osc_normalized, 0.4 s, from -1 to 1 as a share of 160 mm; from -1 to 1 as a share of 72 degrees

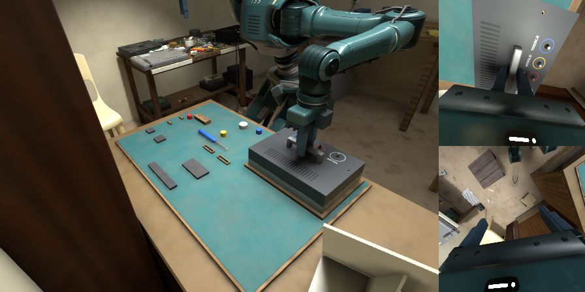R 357 -215 307, 0 0 -100, 0 100 0, 110. L 199 614 97, 0 0 -100, -91 -41 0, 21. Base. Camera 501 1058 477, -16 -80 -58, -97 24 -6

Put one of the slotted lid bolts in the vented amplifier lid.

[0.000, 0.000, 0.000, 0.000, 0.000, 0.000, -1.00, 0.053, -0.102, 0.267, -0.001, 0.000, 0.069, 0.61, 0.000, 0.000, 0.000]
